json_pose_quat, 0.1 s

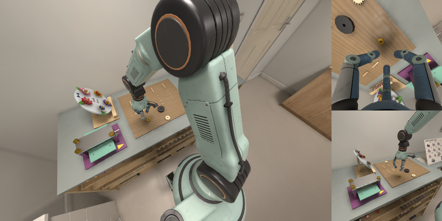R 424 124 123, 0 1 -100, -26 97 1, 39, tips 0 -28 146, 24 14 146, -24 13 147. Base. Camera 33 176 691, 50 -27 -82, -47 -88 0
{"arm": {"position": [0.424, 0.124, 0.123], "rotation": [0.001, 0.131, -0.991, -0.007], "gripper": 0.039, "thumb": [0.000, -0.028, 0.146], "index": [0.024, 0.014, 0.146], "middle": [-0.024, 0.013, 0.147]}, "base": [0.000, 0.000, 0.000]}

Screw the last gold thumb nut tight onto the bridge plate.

{"arm": {"position": [0.428, 0.111, 0.104], "rotation": [0.000, 0.269, -0.963, -0.005], "index": [0.023, 0.014, 0.147]}}
